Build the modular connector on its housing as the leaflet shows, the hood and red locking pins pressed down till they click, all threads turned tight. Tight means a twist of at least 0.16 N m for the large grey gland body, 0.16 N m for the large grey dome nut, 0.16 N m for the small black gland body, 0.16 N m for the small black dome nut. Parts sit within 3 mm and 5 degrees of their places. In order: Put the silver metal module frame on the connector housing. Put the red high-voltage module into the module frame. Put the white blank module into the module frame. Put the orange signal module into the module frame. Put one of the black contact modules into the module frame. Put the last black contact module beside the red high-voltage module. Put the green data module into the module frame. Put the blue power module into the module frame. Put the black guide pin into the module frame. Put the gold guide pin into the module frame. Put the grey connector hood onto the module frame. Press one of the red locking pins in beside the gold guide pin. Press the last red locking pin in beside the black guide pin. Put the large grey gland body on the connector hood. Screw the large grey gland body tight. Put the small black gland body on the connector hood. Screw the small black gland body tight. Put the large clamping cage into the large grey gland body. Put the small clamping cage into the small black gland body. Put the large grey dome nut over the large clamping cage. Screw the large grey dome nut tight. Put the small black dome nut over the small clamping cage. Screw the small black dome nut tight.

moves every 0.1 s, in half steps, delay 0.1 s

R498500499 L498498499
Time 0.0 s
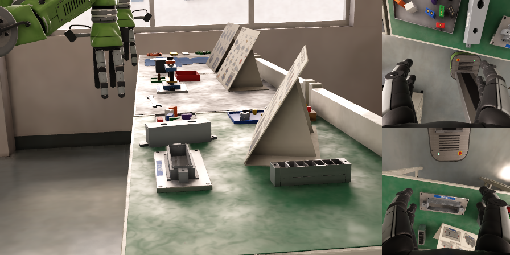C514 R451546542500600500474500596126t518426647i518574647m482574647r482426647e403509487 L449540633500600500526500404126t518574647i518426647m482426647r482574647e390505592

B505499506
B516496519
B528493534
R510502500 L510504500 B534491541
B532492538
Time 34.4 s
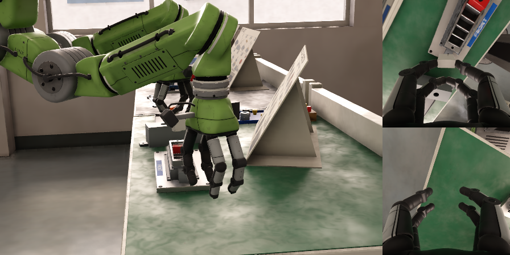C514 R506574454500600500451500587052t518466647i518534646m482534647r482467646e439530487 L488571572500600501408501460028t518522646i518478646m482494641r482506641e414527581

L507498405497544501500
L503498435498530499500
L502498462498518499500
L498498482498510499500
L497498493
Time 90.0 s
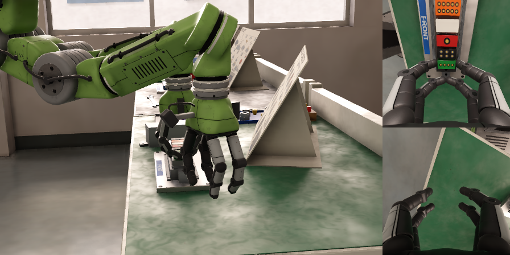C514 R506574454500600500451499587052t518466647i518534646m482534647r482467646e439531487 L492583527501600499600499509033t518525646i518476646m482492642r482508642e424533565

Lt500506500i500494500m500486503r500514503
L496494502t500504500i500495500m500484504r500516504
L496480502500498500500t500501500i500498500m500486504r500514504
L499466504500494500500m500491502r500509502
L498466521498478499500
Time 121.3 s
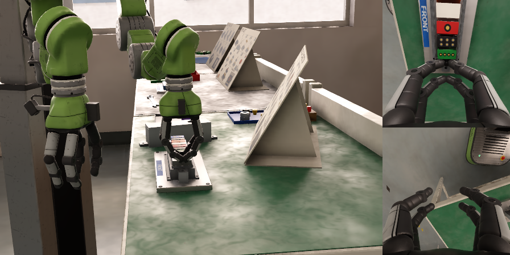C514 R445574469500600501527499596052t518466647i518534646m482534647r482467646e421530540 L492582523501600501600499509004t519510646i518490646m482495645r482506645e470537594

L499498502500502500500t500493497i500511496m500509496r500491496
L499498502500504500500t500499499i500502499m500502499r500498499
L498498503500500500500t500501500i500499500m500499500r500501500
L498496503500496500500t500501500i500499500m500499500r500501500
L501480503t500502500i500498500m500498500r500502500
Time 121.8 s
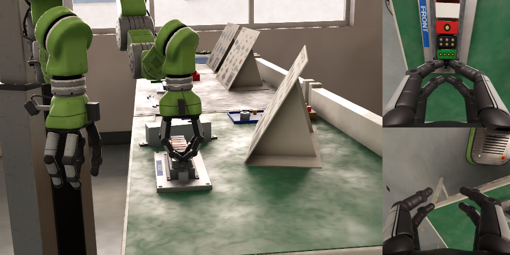C514 R445574469500600501527499596052t518466647i518534646m482534647r482467646e421530540 L492582523501600501600499509008t519512646i518488647m482493646r482507646e470537594

L504464505500496500500t500502500i500498500m500498500r500502500
L521462519500480500500t500506500i500494500m500491500r500509500
L544466535500462500500i500495500m500491501
L567470555500446500500m500492501r500507501
L581472572498434499500r500504501
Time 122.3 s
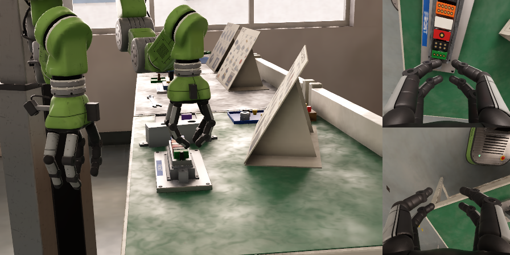C514 R445574469500600501527499596052t518466647i518534646m482534647r482467646e421530540 L501573529501600501594499535019t519518646i518483647m482484646r482516646e473533598

L585474585500430500500i500499500
L582476590500428500500
L577480593500426500500r500501500
L571482595500428500500
L566482598501428498500
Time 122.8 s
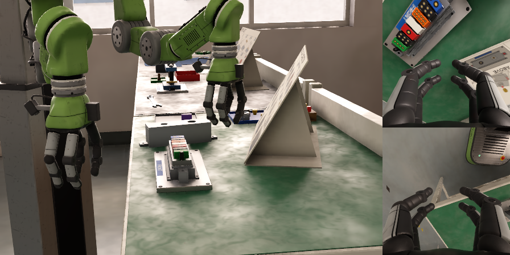C514 R445574469500600501527499596052t518466647i518534646m482534647r482467646e421530540 L522567554500600500552500586020t519518646i518482647m482482647r482518646e478529613

L561484602503426499500
L557488604502426501500
L553488607500428500500
L548488608501428498500
L544490610503428499500e500496543
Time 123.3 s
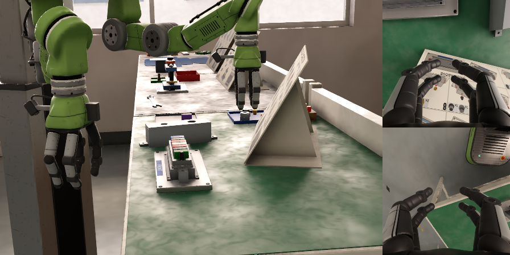C514 R445574469500600501527499596052t518466647i518534646m482534647r482467646e421530540 L537564582500600500485500599021t519518646i518482647m482482647r482518646e479524627

L539492609502428501500e502504540
L537492610500428500500e501506537
L533492612501428498500e500504536
L529496614503428499500e501502534
L526496615502428501500e503500531
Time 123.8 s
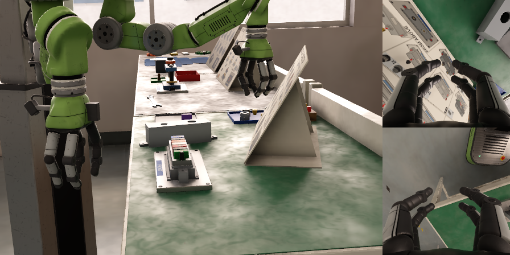C514 R445574469500600501527499596052t518466647i518534646m482534647r482467646e421530540 L547562612500600500426500567021t519518646i518482647m482482647r482518646e478525637

L526496615500428500500e507500529
L526496615501428498500e510498528
L526498615503428499500e512496528
Re500498500 L526500615503428499500e521504529
L528504616500428500500e526504530
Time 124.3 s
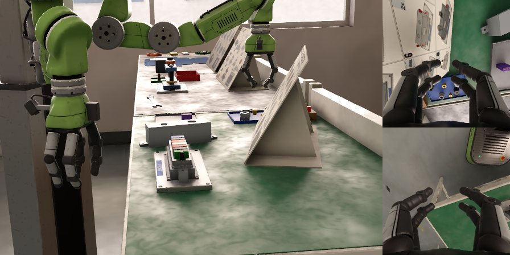C514 R445574469500600501527499596052t518466647i518534646m482534647r482467646e421530540 L553562643500600500400500505021t519518646i518482647m482482647r482518646e481525645

L535506616501428498500e533498533
L543510611503428499500e542494534
Re500498500 L553516604503428499500e555496537
L566524596501430498500e565496540
Re500500500 L578534580502432497500e573498538
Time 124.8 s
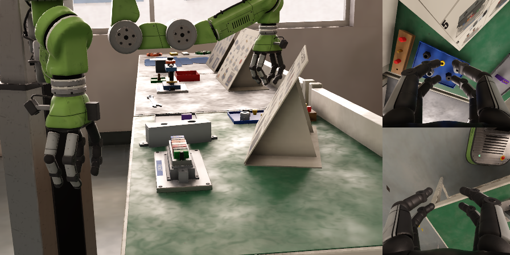C514 R445574469500600501527499596052t518466647i518534646m482534647r482467646e421529540 L566566672499600499419498441021t519518646i518482647m482482647r482518646e494523656

Re500498500 L591542565502432497500e580496535
L598550545502434497500
L597554528502438497500
L577544511503452495500
L550528501503468495500
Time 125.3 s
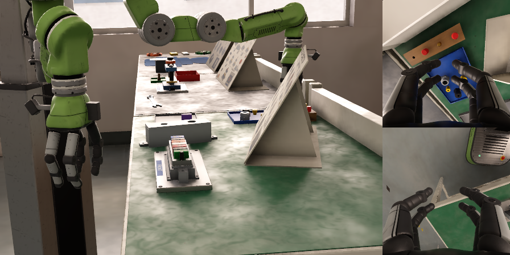C514 R445574469500600500527500596052t518466647i518534646m482534647r482467646e421529540 L590579684498600499465498406021t519518646i518482647m482482647r482518646e517518664

L528516498503482495500
L515506496502492494500
hold
hold
hold
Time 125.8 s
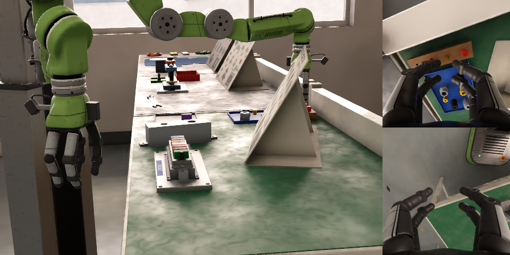C514 R445574469500600500527500596052t518466647i518534646m482534647r482467646e421529540 L594582684500600500474500403021t519518646i518482647m482482647r482518646e519517664

hold
hold
L498498499
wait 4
L497498498
hold
L497498498
hold
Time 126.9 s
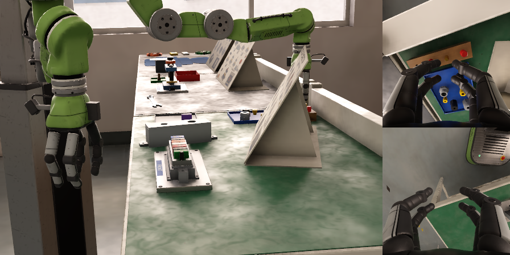C514 R445574469500600500527500596052t518466647i518534646m482534647r482467646e421529540 L594582683500600500474500404021t519518646i518482647m482482647r482518646e519517664

hold
L498514499
L497528498502500501500
L497532498
L498526499500500500500
L497514501
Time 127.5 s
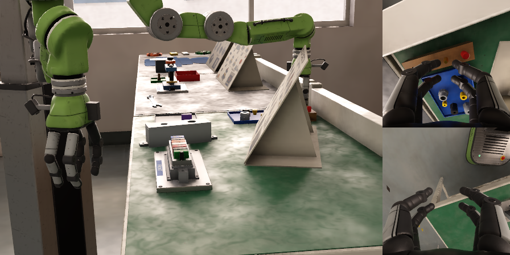C514 R445574469500600500527500596052t518466647i518534646m482534647r482467646e421529540 L594588683499600500474500404021t519518646i518482647m482482647r482518646e520519663

hold
hold
hold
Lt500497500i500503500m500503500r500498500
Lt500495500i500505500m500505500r500495500
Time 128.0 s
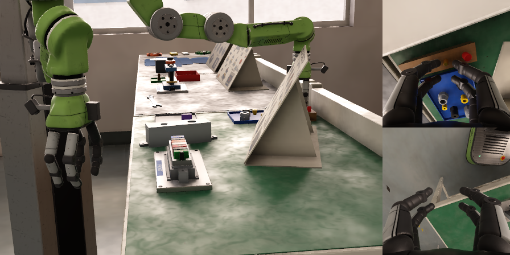C514 R445574469500600500527500596052t518466647i518534646m482534647r482467646e421529540 L594589683500600500474500404019t519518646i518482647m482483647r482518646e520520663

Li500505500m500505500
Lt500495500i500505500m500505500r500495500
Lt500495500i500505500m500505500r500495500
Lt500495500i500505500m500505500r500495500
Lt499500500i500501500m500505500r500495500
